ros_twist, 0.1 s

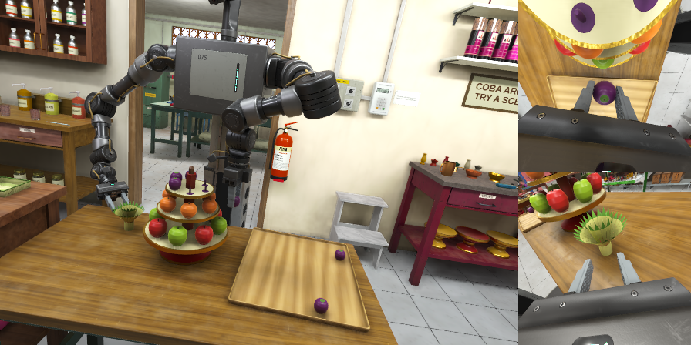R 303 -280 55, 48 79 -37, 85 -52 0, 45. L 354 185 204, 0 0 -100, -100 7 0, 36. Base. Camera 1208 440 578, -94 -20 -29, -25 96 13

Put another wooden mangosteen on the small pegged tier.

right_twist: {linear: {x: 0.000, y: 0.000, z: 0.000}, angular: {x: 0.00, y: 0.00, z: 0.00}}
right_gripper: {position: 0.045}
left_twist: {linear: {x: 0.095, y: -0.125, z: 0.164}, angular: {x: -0.02, y: -0.03, z: -0.05}}
left_gripper: {position: 0.026}
cmd_vel: {linear: {x: 0.000, y: 0.000}, angular: {z: 0.00}}
